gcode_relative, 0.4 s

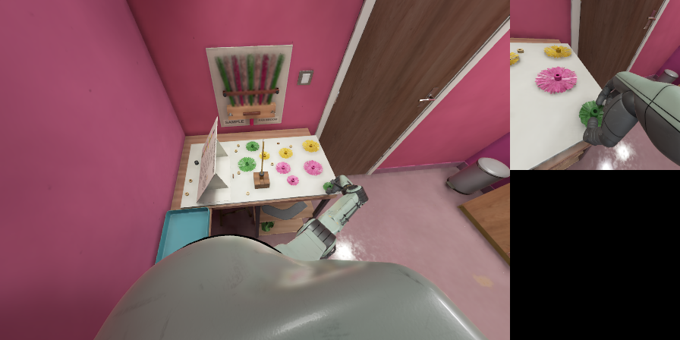R 357 -659 38, 36 15 -92, 39 -92 0, 19, tips 22 30 128, 23 83 130, 8 52 89, -13 48 80. Base. Head -27 53. Camera 96 -34 901, 53 -27 -80, -45 -89 0

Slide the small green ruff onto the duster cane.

G91 G1 X3.1 Y-7.6 Z-18.3 A0.0 B0.0 C0.0 S10.3
M100 (thumb) 0.0 7.1 0.0
M100 (index) 1.2 -7.5 -0.4
